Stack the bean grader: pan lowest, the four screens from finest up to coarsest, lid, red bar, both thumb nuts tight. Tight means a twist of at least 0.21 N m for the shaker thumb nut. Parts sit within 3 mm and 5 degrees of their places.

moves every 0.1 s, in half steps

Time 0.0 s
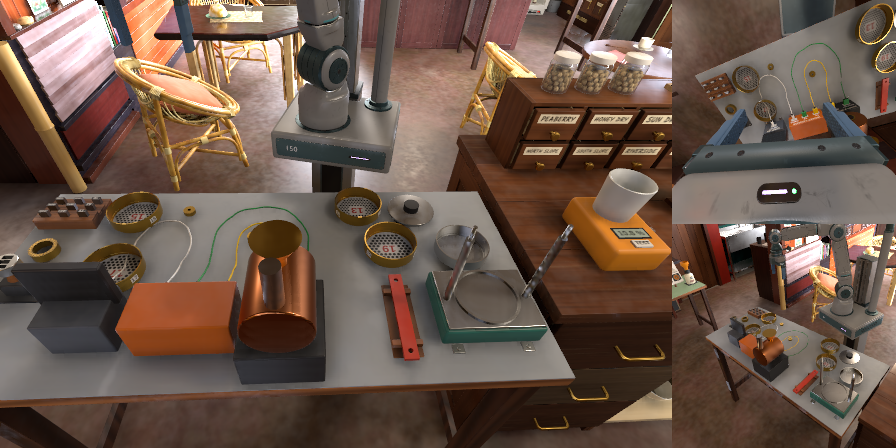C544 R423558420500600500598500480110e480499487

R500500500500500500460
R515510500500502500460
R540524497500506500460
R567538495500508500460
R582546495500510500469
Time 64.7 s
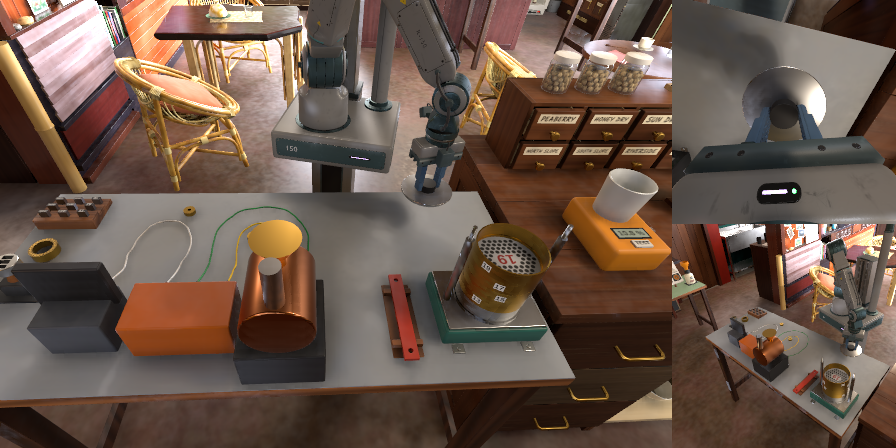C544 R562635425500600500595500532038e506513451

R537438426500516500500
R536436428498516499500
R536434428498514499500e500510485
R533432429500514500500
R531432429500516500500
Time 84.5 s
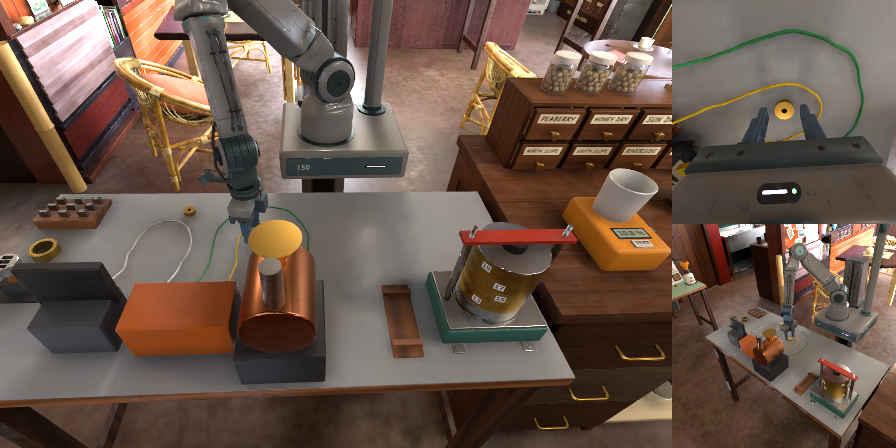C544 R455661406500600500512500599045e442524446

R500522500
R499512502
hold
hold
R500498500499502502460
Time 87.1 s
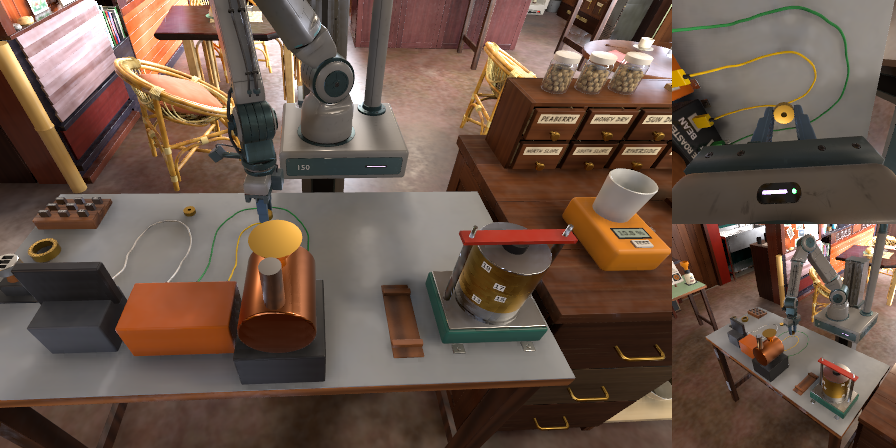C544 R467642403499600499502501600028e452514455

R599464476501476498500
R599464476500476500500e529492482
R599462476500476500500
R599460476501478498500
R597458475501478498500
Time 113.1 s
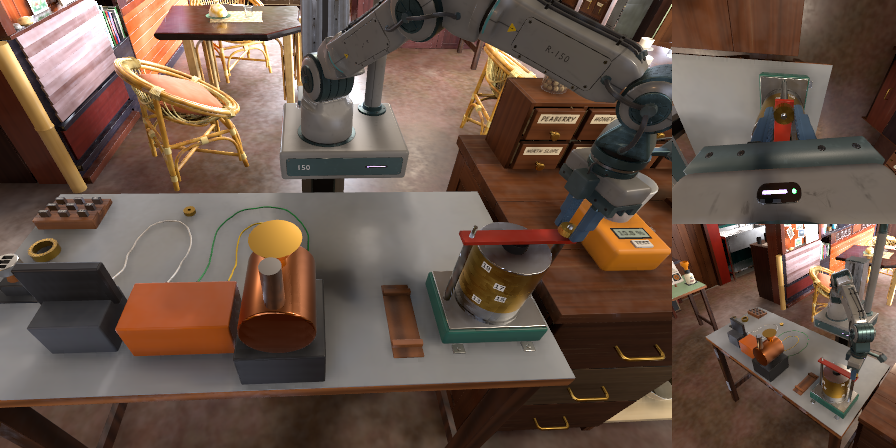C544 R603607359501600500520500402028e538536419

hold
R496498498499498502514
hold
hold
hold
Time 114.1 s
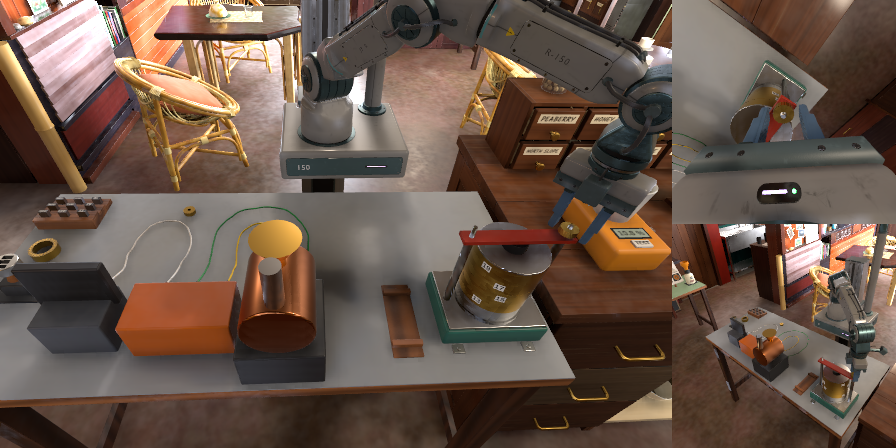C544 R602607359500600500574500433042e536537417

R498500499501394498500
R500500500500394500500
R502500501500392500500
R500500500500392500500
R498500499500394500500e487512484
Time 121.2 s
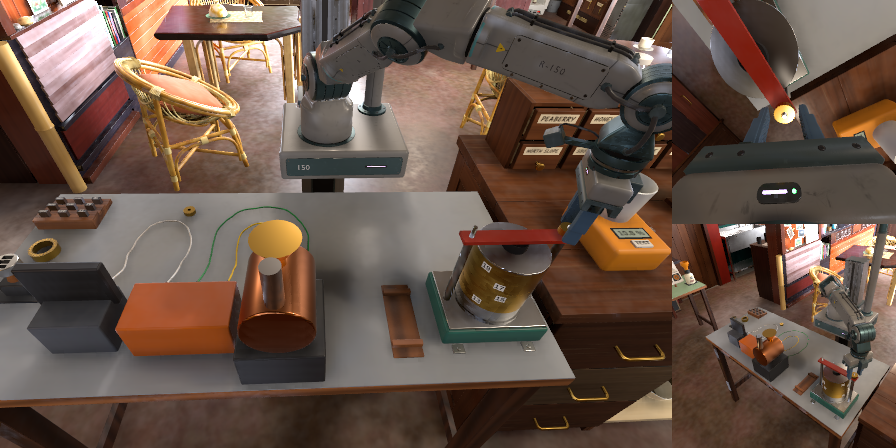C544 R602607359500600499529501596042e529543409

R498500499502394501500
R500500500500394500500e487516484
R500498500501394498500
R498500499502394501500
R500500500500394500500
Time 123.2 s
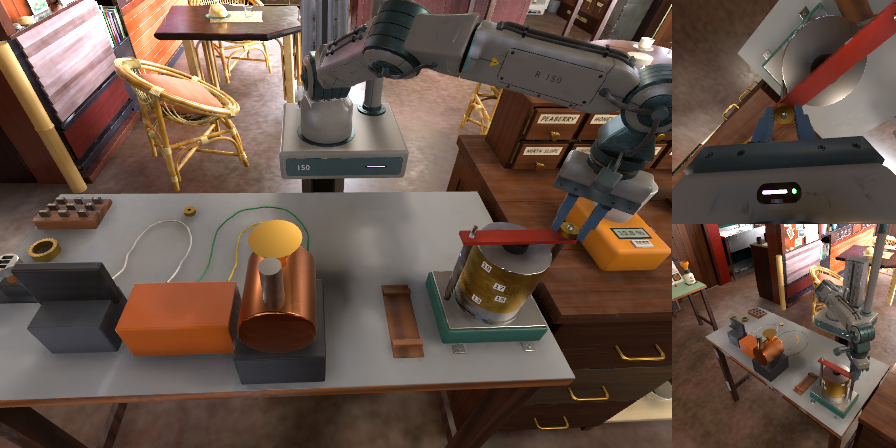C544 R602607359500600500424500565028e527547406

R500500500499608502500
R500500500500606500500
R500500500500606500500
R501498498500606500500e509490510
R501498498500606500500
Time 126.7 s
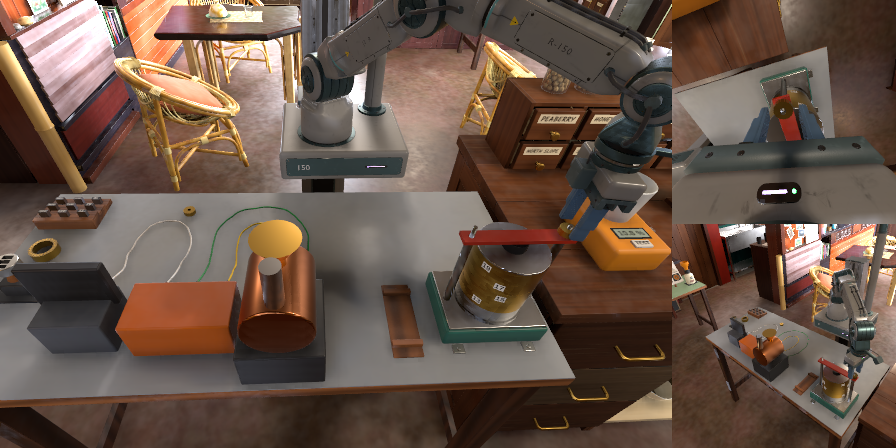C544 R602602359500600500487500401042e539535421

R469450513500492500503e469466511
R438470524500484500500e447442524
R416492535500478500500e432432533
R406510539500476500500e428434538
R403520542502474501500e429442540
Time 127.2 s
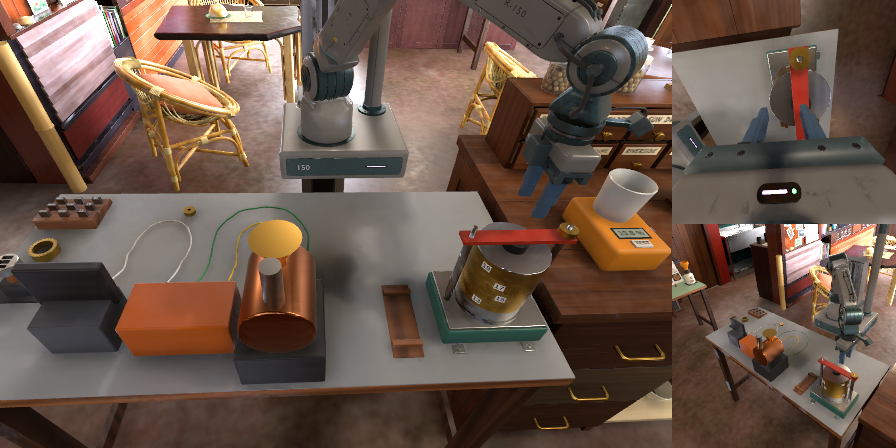C544 R583599367500600500505500400045e525521428

R401522541502474501500
R401522541500474500500
R402522540500474500500
R402524538502474501500
R403526536502474501500
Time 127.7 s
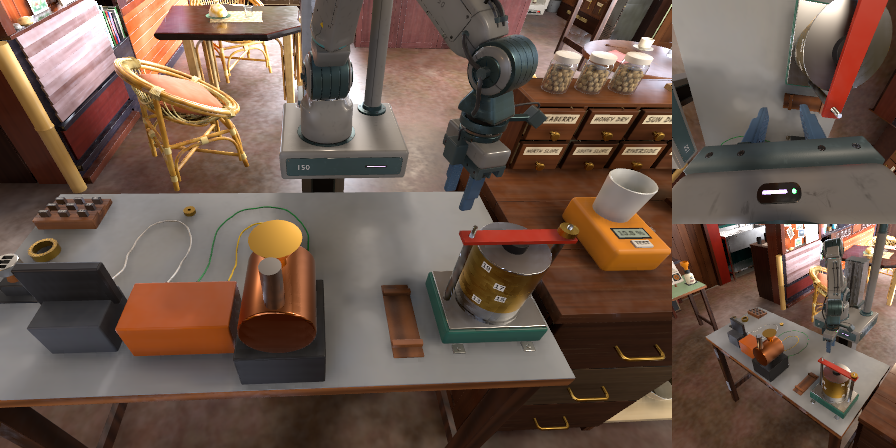C544 R556605377500600500529500404045e509509440

R401528535502476501500
R401526537500476500500
R401526535500474500500
R401528535502474501500
R402530533502474501500
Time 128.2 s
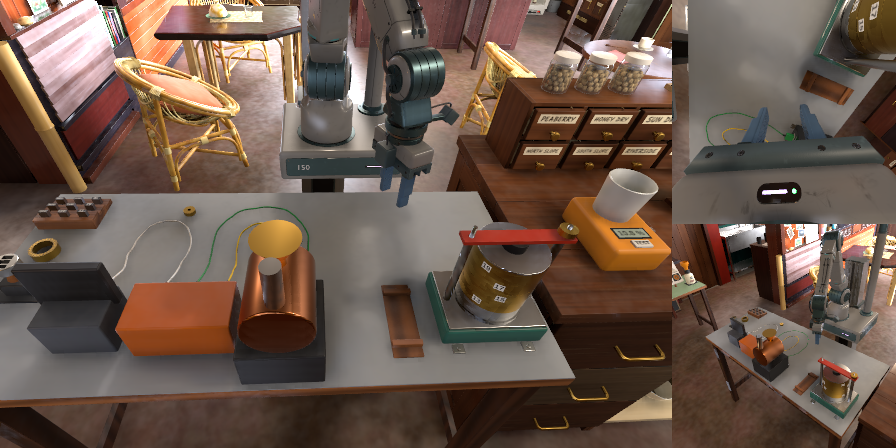C544 R529613387500600500551500414045e500503451

R402528533500474500500
R401528535500474500500
R401528535500474500500
R402530533501474503500
R402530533501474503500
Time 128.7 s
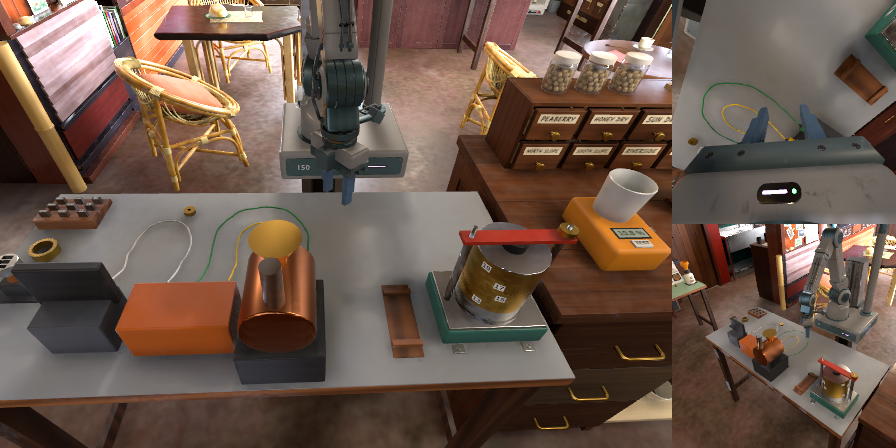C544 R502621396500600500571500429045e494501458

R401530535500474500500e470498509
R401528535500474500500e467500508
R401528535500474500500
R404530534500474500500
R402530533500474500500
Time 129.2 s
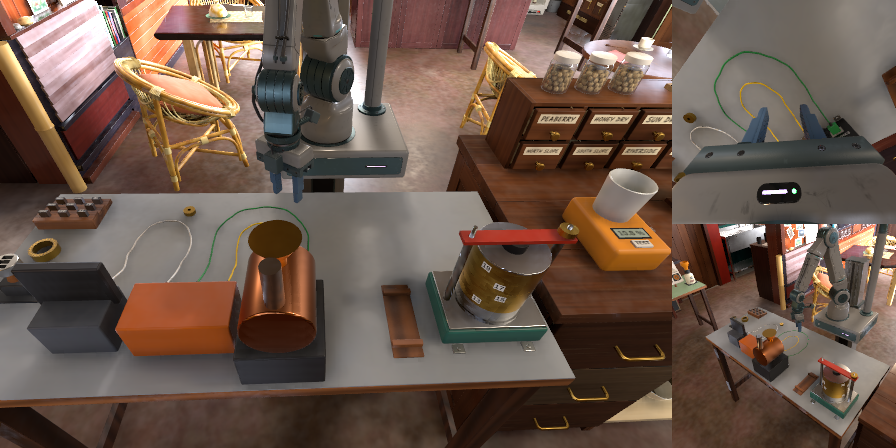C544 R475629405501600500586499449045e485501460

R399528534501474503500
R401526535501474503500
R402526533500474500500
R401524535500474500500
R399522534500474500500
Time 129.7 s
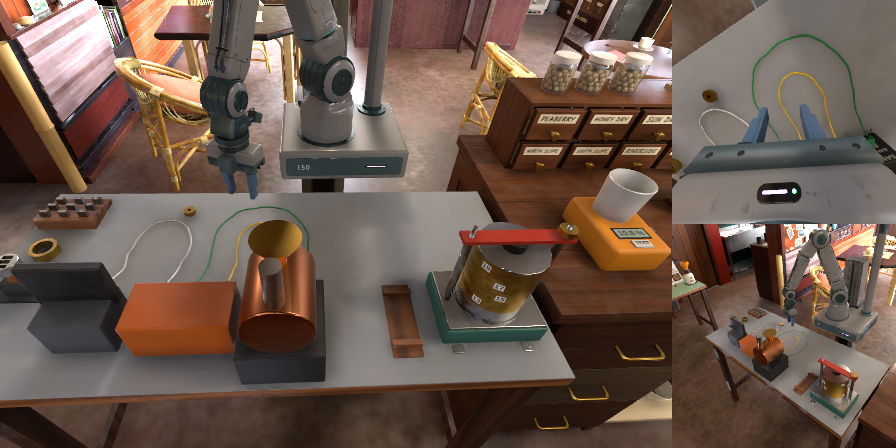C544 R448636415500600500596500471045e472504459

R399520534499474502500
R399520534499476502500
R399520534500476500500e434524518
R401522535500474500500e431526521
R406528533499476502500e433530516
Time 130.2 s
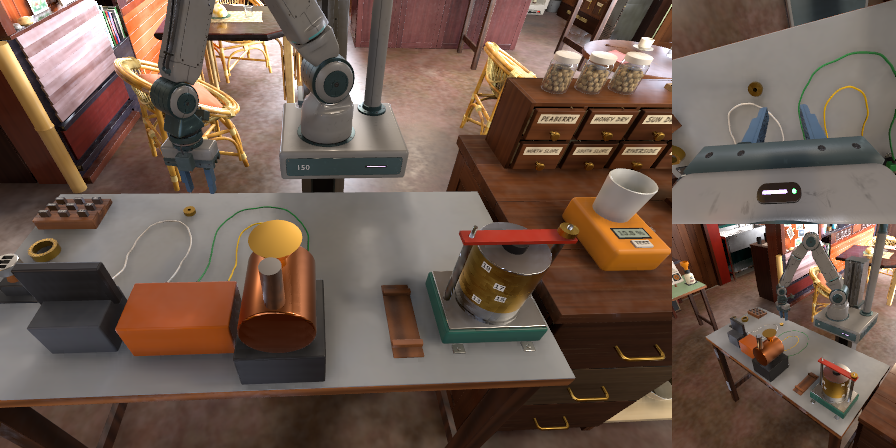C544 R420642424501600500600499495045e454510462

R417538529499478502500e435536510
R440546521502484501500e444538501
R465546512502492501500
R485528505499496502500
hold
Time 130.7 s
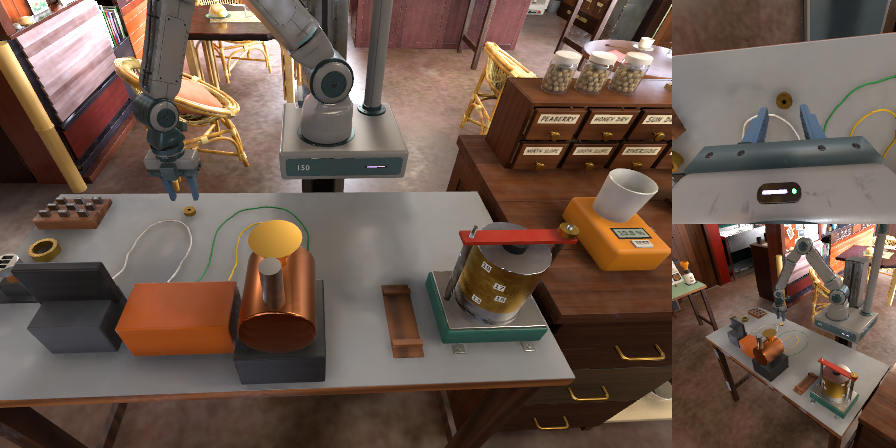C544 R409652428500600500600500506045e441519463

R500500500
hold
hold
hold
R504500502
hold
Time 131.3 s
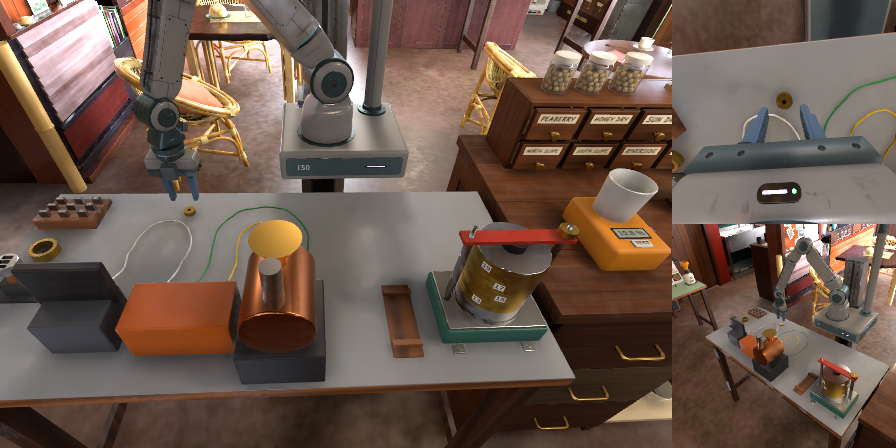C544 R409652428500600500600500505045e441519463

hold
hold
R501518498
R501534498
R501542498
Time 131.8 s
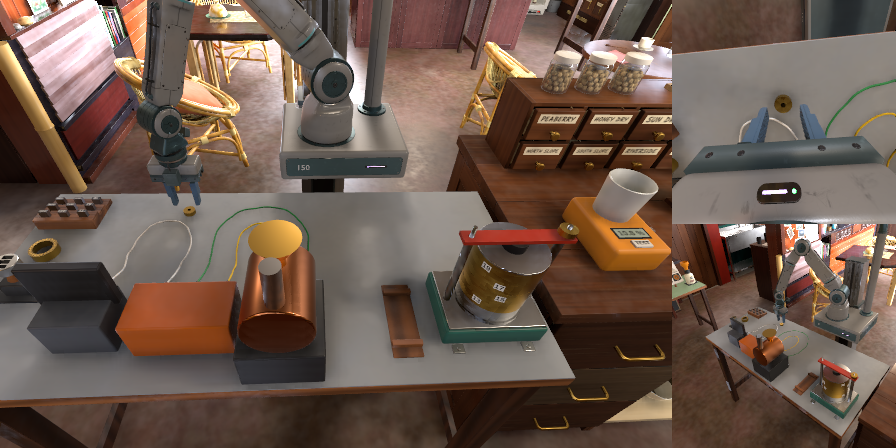C544 R409657428500600500600500505045e439521461

R499540502
R500532500
R500522500
hold
R500502500
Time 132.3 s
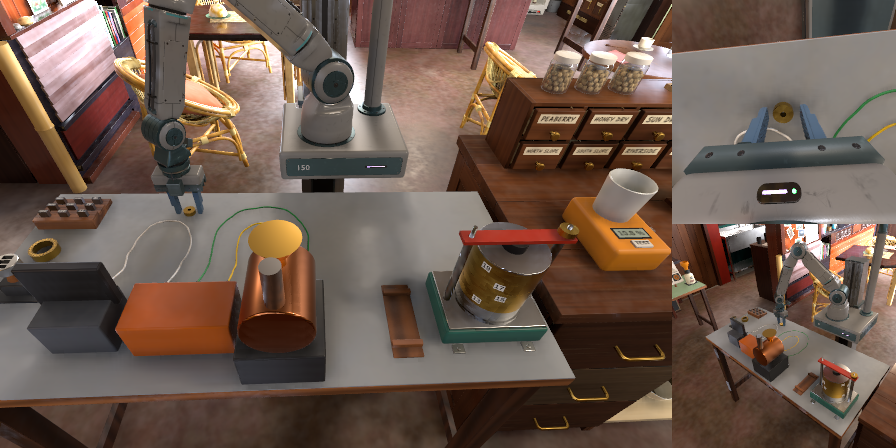C544 R409663428500600500600500505045e435525457

R500500500
R500500500500500500460
R500500500500500500460
R500500500500500500467
hold
R500492500
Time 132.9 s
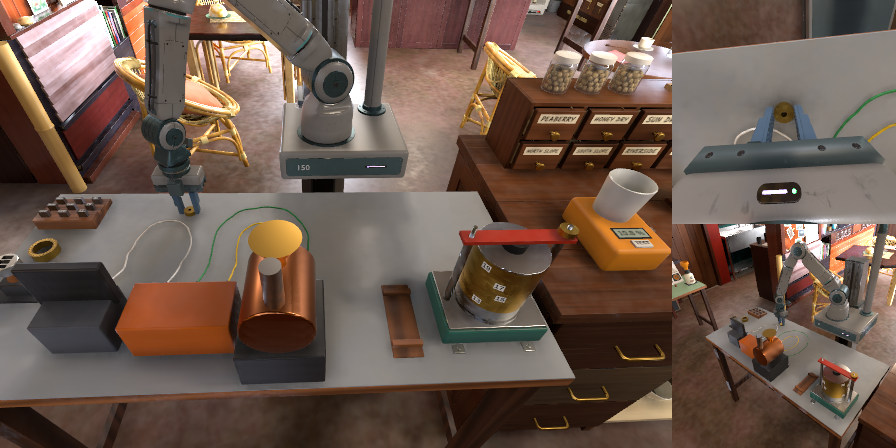C544 R409663428500600500600500505028e435526457

R500476500
R500458500
R502442501
R500448500
R500474500
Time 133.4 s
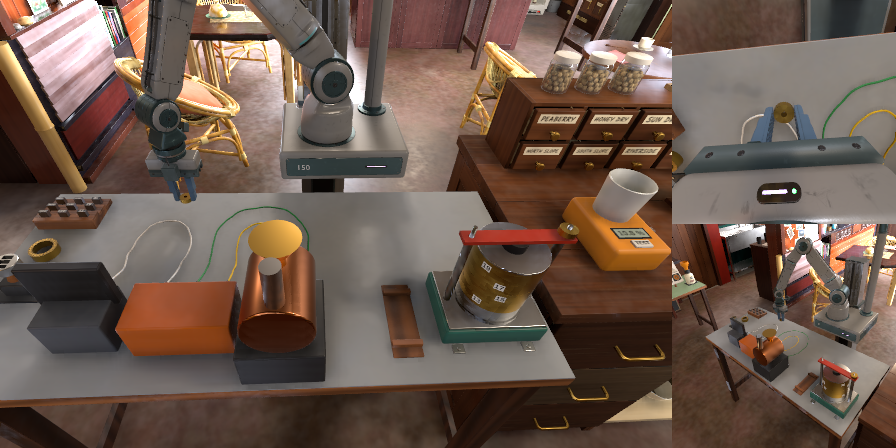C544 R409652428500600500600500505028e441519462

hold
hold
hold
R518476492500492500500
R537454485500484500500
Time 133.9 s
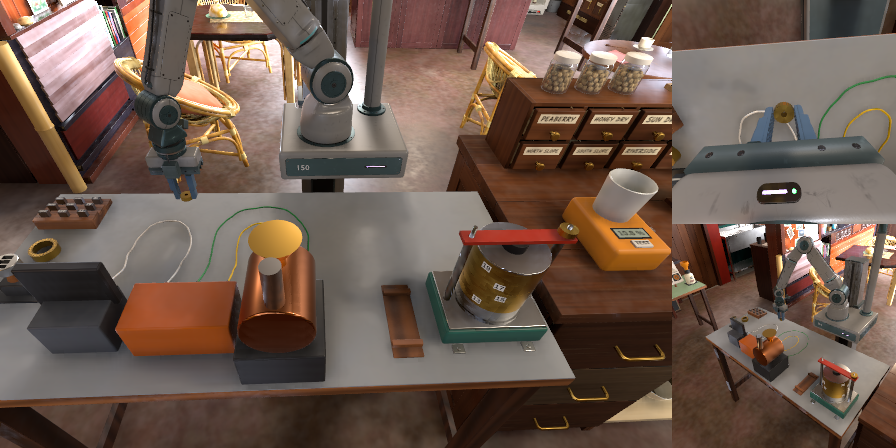C544 R412649427500600500600500509028e443517463

R560450475500474500500
R576460467500466500500
R582470462500464500500
R584474463500464500500
R584474465501462498500
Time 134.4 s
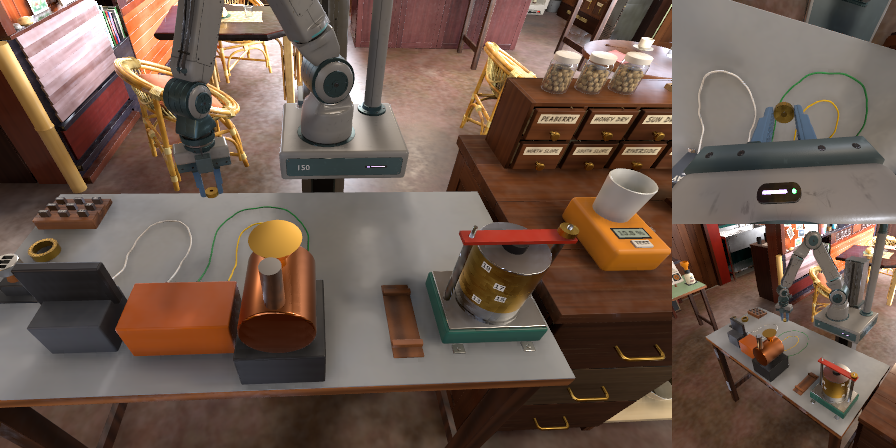C544 R433639418499600500592501540028e457509463

R582472464501462498500
R582472464500462500500
R584470465500462500500
R584468465501462498500
R581466466501464498500
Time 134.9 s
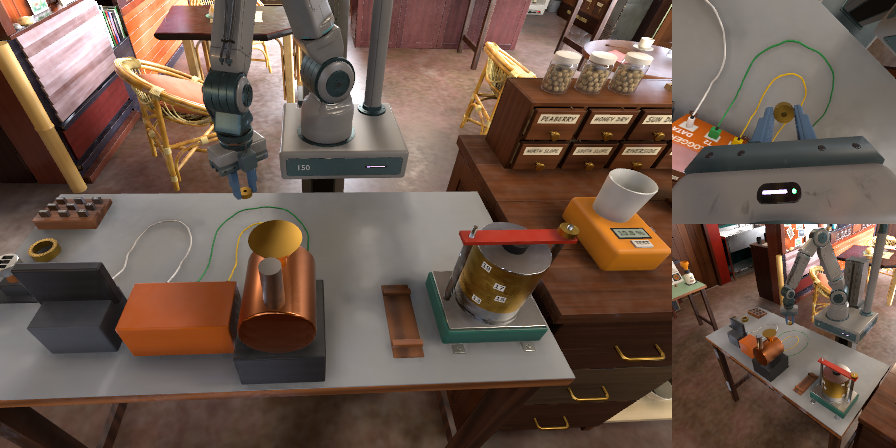C544 R455631408500600500571500570028e468504463

R579466465500464500500
R580464464498462499500e528490505
R581464466499462497500
R578464467501462498500
R581466466500462500500
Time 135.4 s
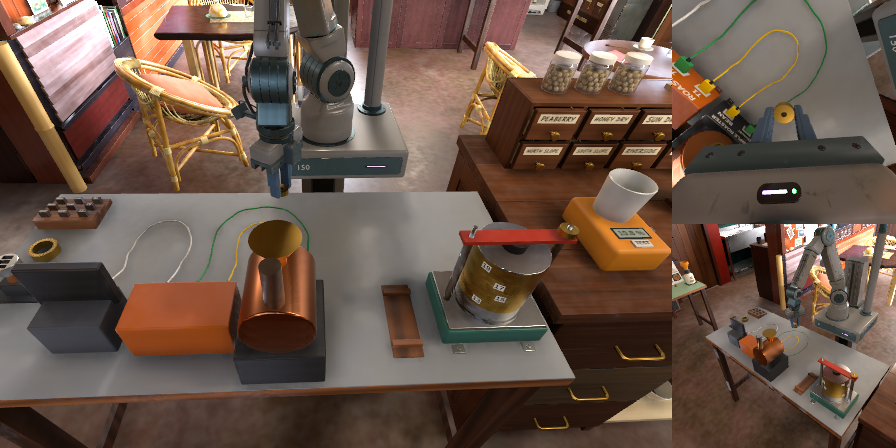C544 R477621399500600500542500591028e477502463

R582466464500464500500
R581464466501464498500
R579462465501462498500
R579464465500462500500
R581464466500462500500
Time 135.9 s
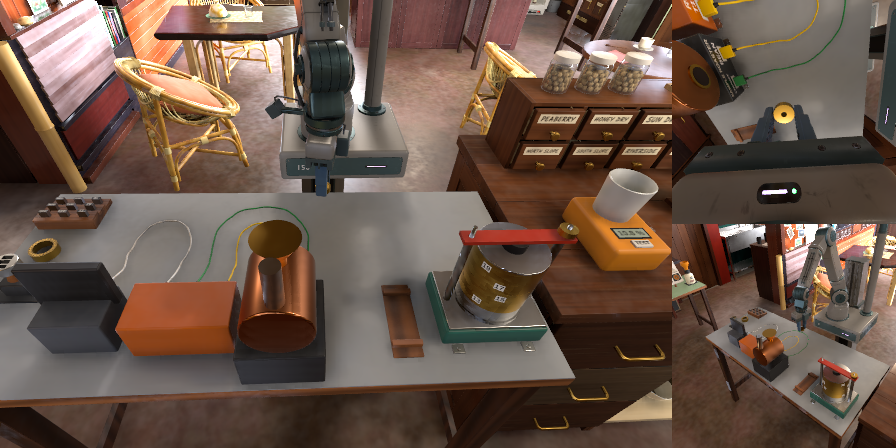C544 R500611390499600500508500600028e481502460

R581464466499462497500
R581464466499464497500
R579466465500464500500e493514460
R582470464500462500500e491520449
R581474462500462500500
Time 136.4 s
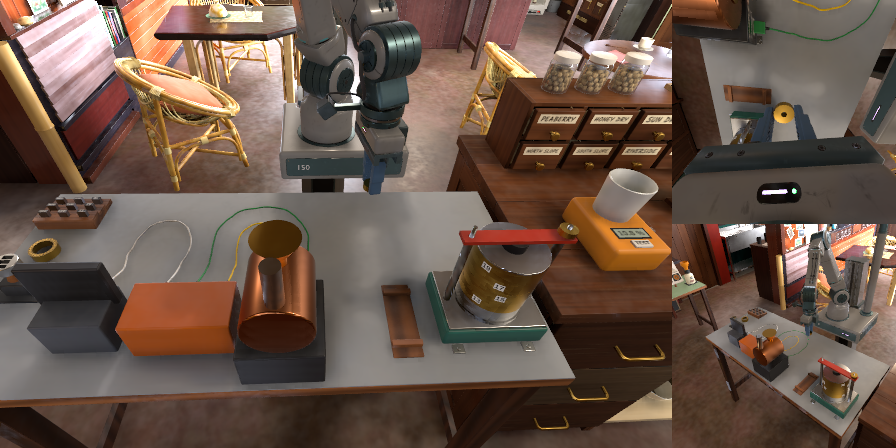C544 R522602381500600500473500596028e481505450

R581478460500462500500
R583484461500464500500
R584486459498464499500
R582488458499462497500
R582490458501462498500
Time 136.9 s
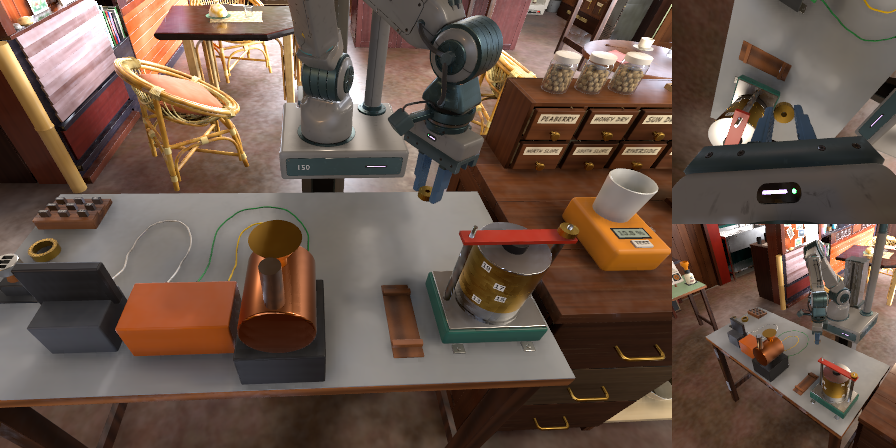C544 R545598370500600500441500581028e484513432

R583492456500464500500
R580492457498464499500
R571494464498468499500
R554496473500476500500
R530498484500486500500
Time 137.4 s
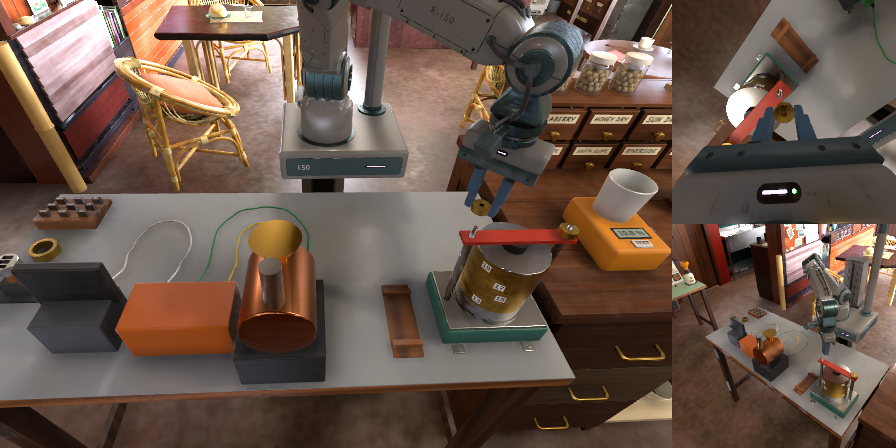C544 R563596360500600501421499561028e496525417

hold
hold
hold
R502500501
R498500495
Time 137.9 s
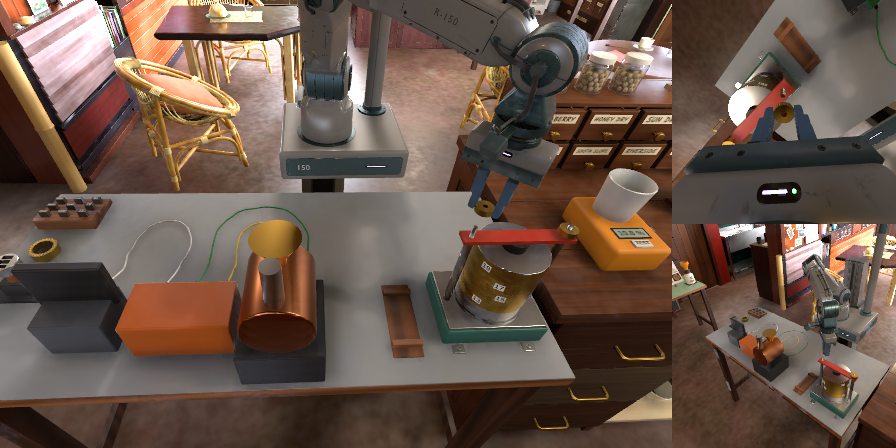C544 R564596360500600500420500560028e497525416

R488504487
R485508483
R490510487
R496512494
R499514497
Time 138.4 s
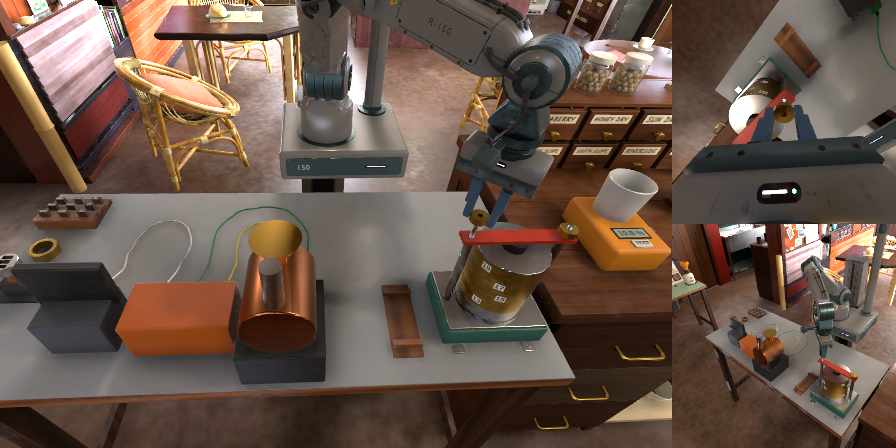C544 R561599357500600500420500560028e496527415

R498516499
R500518500
R500516500
hold
hold
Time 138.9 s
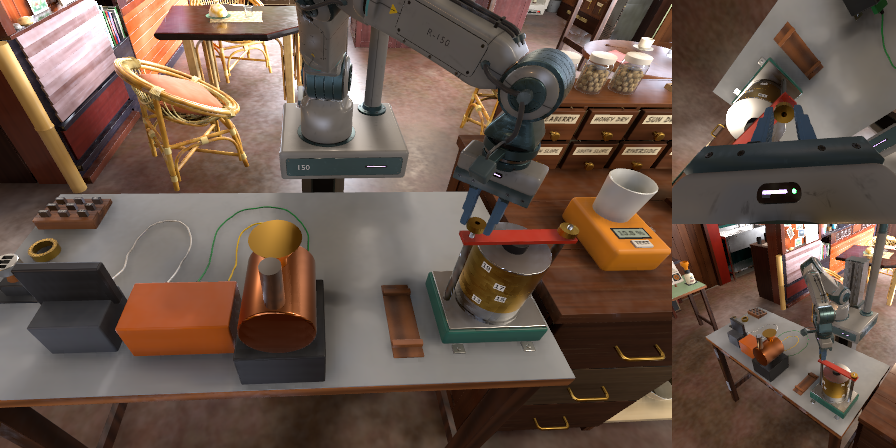C544 R561602357500600500420500560028e496528414

R499498502
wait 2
R500508500
R500516500
R500516500
R500512500500506500500e496506494
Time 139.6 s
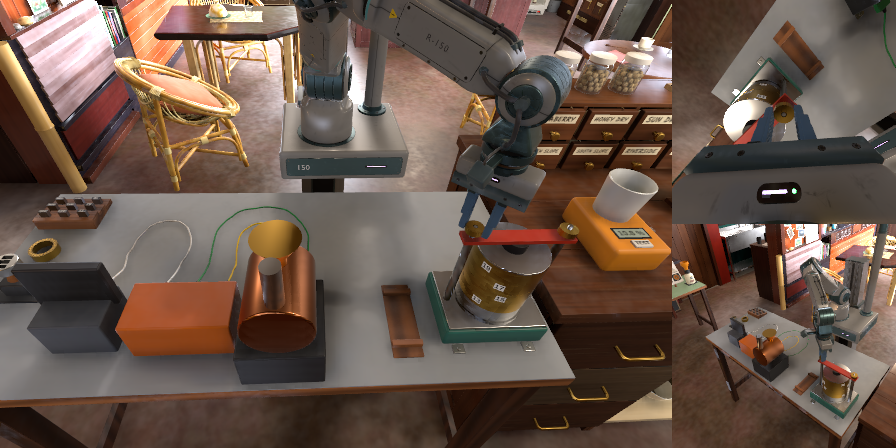C544 R561605357500600500420500560028e496528413

R500506500500542500500e504498502
R500504500500582500500
R500504500500600500500
R500504500500604500500
R500504500499604502500
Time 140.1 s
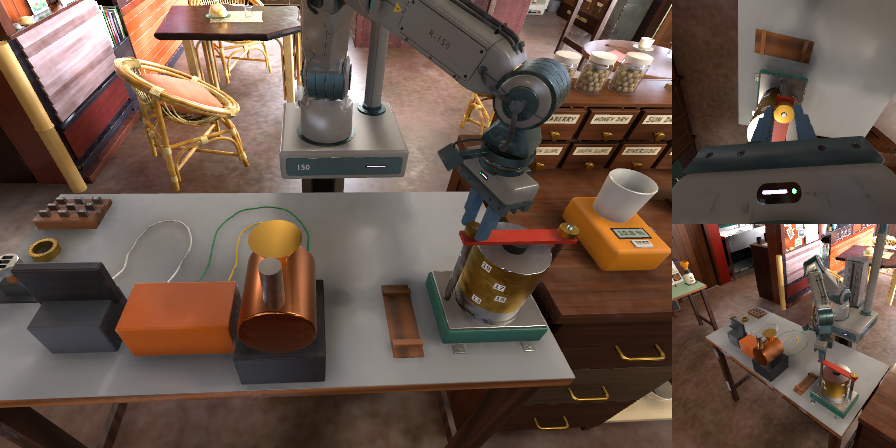C544 R561605357500600500477500597028e499525416

R500504500499604502500
R500504500499604502500e520490515
R500504500500604500500
R500504500500604500500
R500504500499604502500
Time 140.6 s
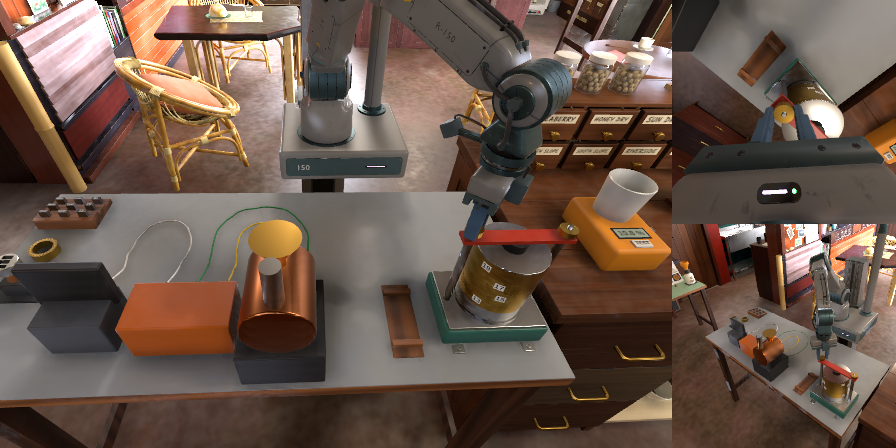C544 R561605357500600500567500574028e506522421

R500504500499604502500
R500504500500604500500
R500504500500604500500
R500504500499604502500
R500504500499604502500e518494509
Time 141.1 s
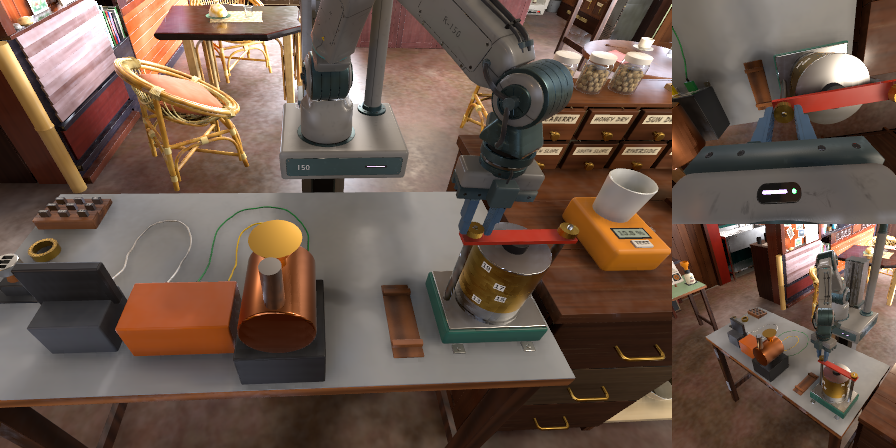C544 R561605357500600500599500487028e512519425

R500504500499604502500
R500504500500602500500
R500504500499604502500
R500504500499604502500
R500504500500596500500
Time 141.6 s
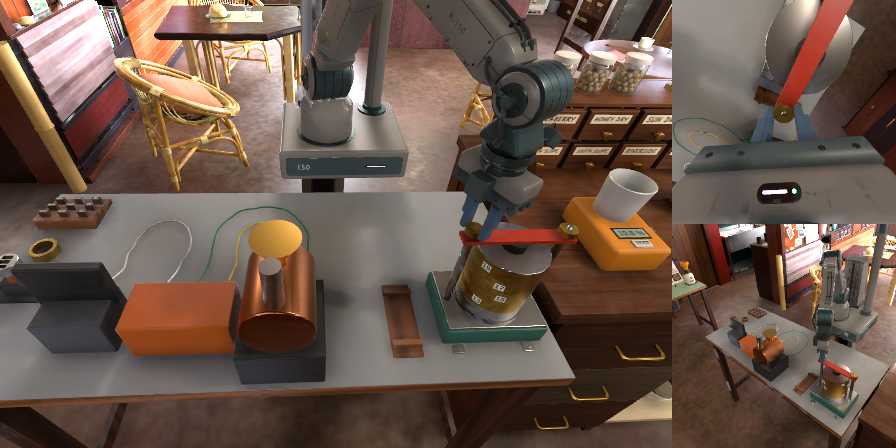C544 R561605357500600500546500411028e517518428

R500504500500560500500
R500504500500524500500
hold
hold
R500504500500500500514
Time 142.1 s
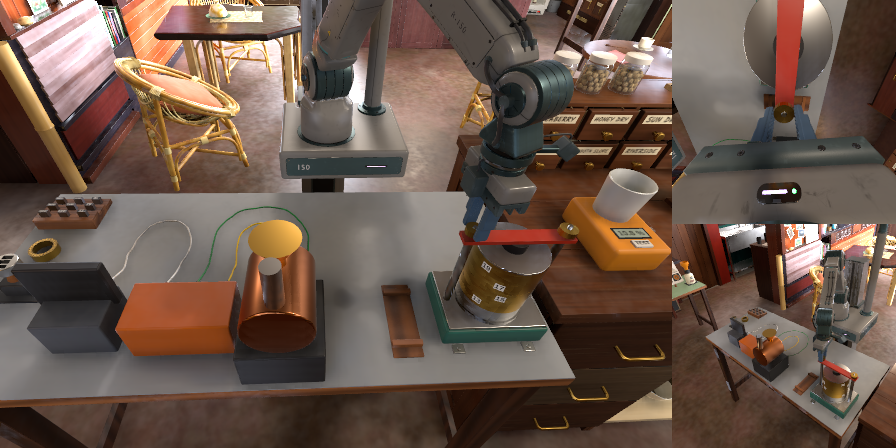C544 R561605357500600500520500402028e519518429

hold
hold
hold
R499500502500492500500
R500500500500454500500
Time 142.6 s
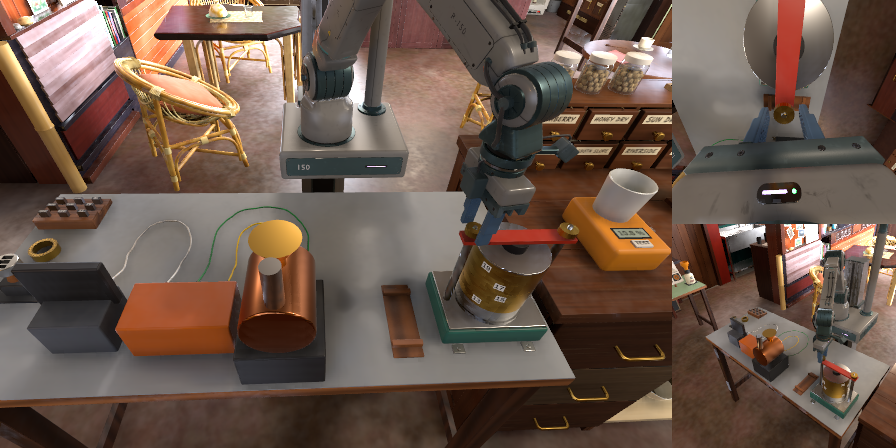C544 R561606357500600500522500403042e519518429

R500500500500414500500
R498500499502394501500
R498502499502392501500e473508482
R500502500500392500500
R500500500501390498500
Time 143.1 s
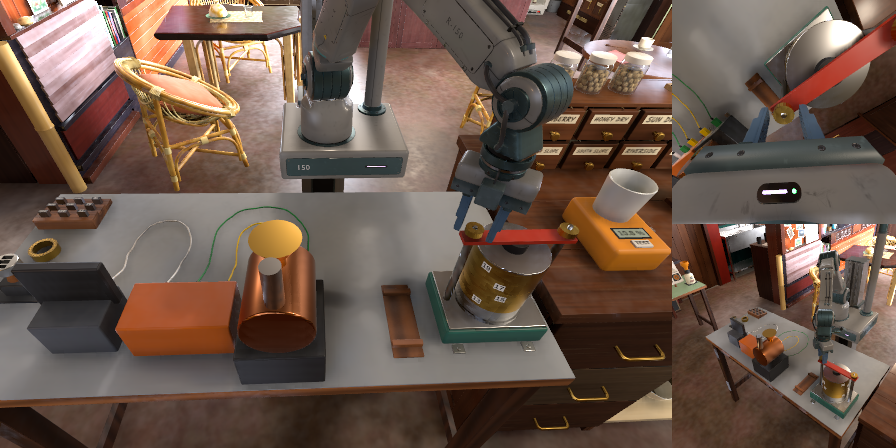C544 R561606357500600500591500459042e513519425

R500498500501390498500
R500500500500392500500
R500502500500392500500
R500502500500392500500
R498500499500392500500e473514480
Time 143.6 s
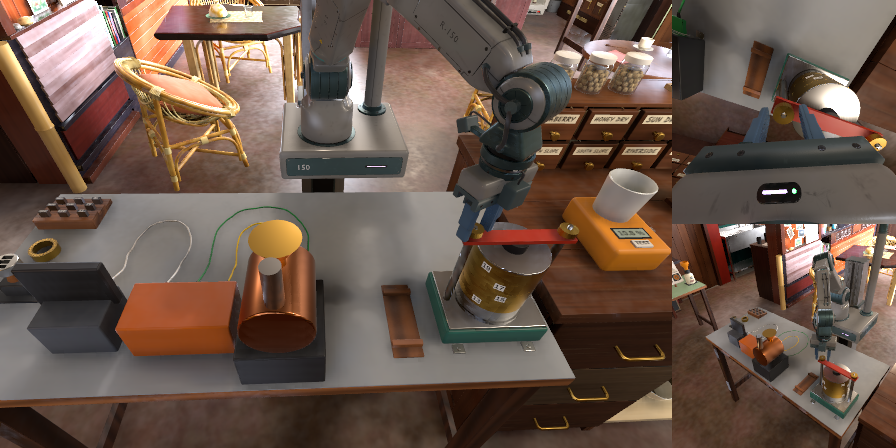C544 R561606357500600500582500557042e507521422

R500500500502390501500
R500500500502390501500
R500500500501392498500
R500502500501392498500
R500502500500392500500
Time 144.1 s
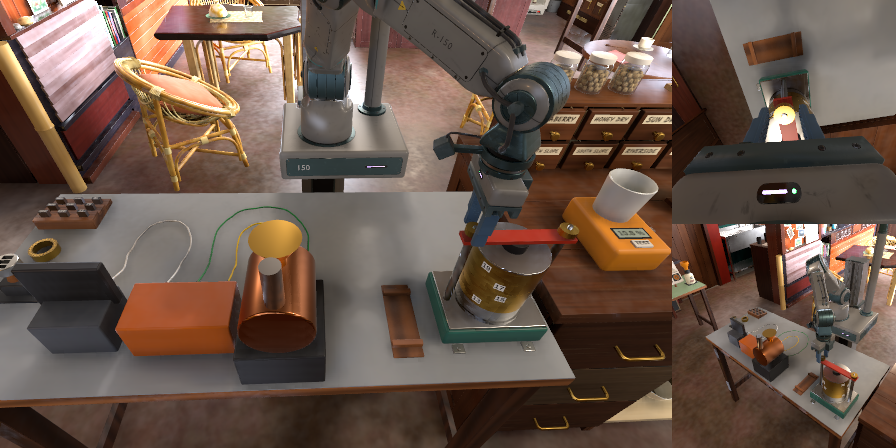C544 R561606357500600500493500600042e501525417

R500502500500392500500e474520479
R500500500500390500500
R498500499500390500500
R500500500500398500500
R502500501500438500500
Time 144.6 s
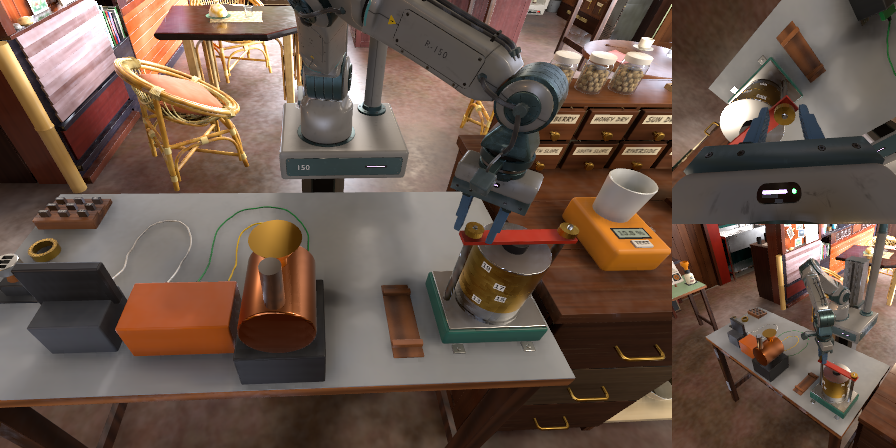C544 R561607357500600500412500547042e495530412

R500500500500478500500
hold
R500500500500500500460
R500500500500502500460
R502500501501502498472
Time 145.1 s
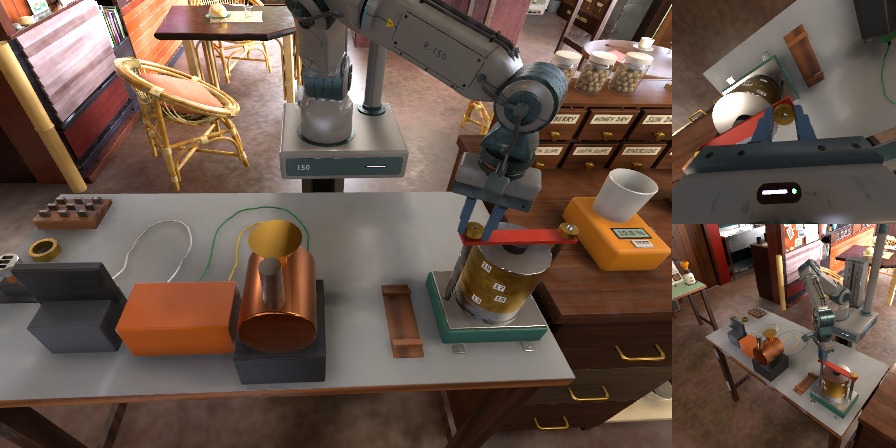C544 R561607357500600500408500539028e494531411

hold
R502500501500506500500
R500500500500544500500
R500500500500584500500e513486512
R500500500500604500500
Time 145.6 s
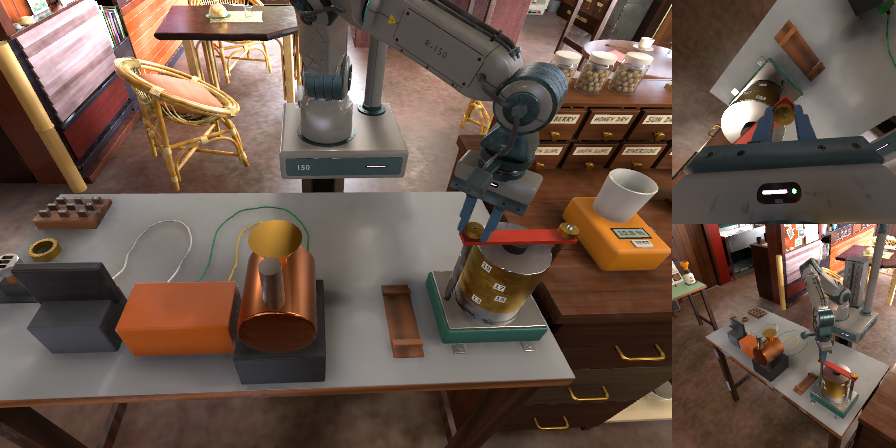C544 R561607357500600500425500566028e496529413

R502500501500606500500
R503500499499606502500
R503500499499606502500
R503500499497606501500e522486515
R503500499498606499500
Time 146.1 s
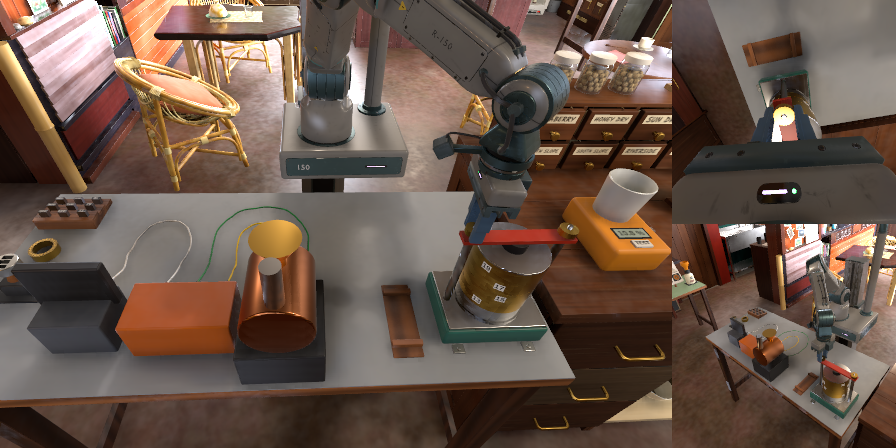C544 R561607357500600500515500599028e502524418

R503500499500608500500
R501500498499608502500
R501500498497606501500
R501500498497606501500
R501500498497606501500
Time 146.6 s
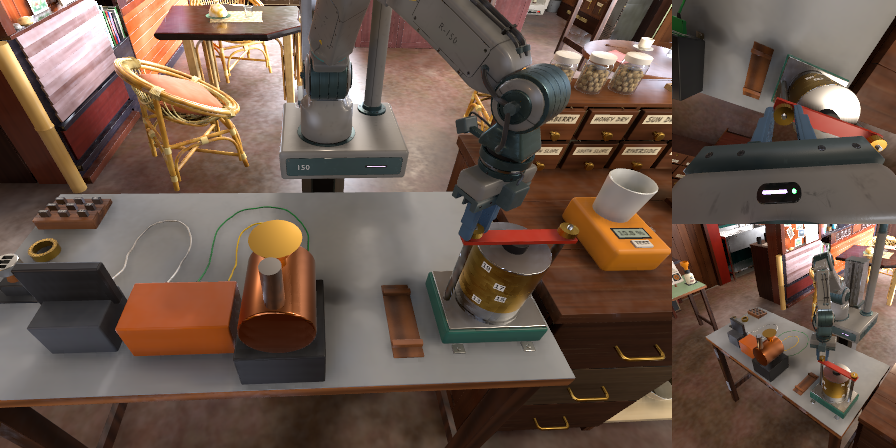C544 R561607357500600500592500540028e509521422

R501500498499606502500
R501500498499606502500e520494510
R501500498499606502500
R501500498499606502500
R501500498499606502500
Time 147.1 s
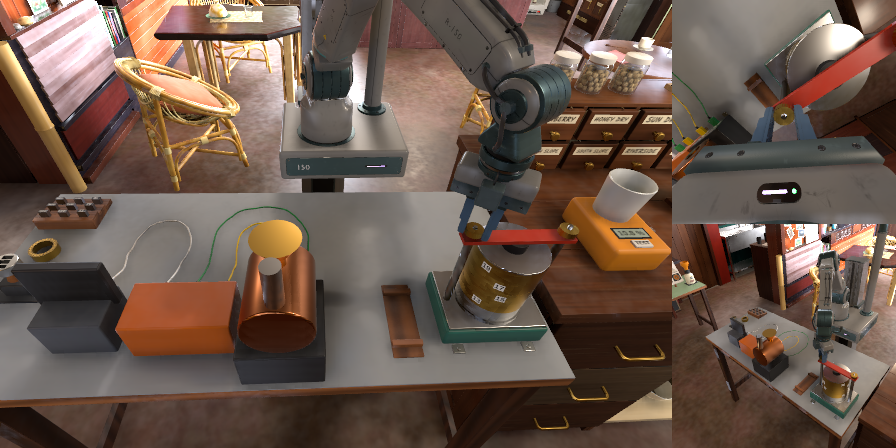C544 R561607357501600501583500445028e514519426

R501500498499606502500
R501498498499608502500
R501498498499608502500
R500498500499598502500
R500498500499562502500
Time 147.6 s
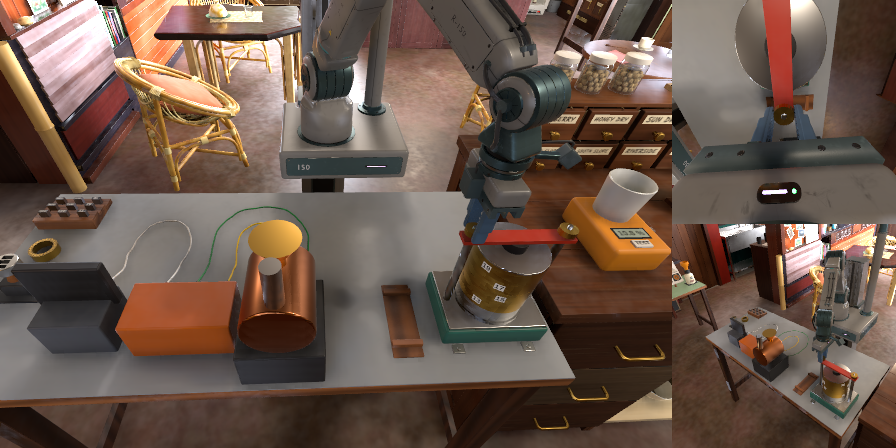C544 R561607357501600500500500400028e521518429

hold
hold
hold
R500498500500500500514
hold
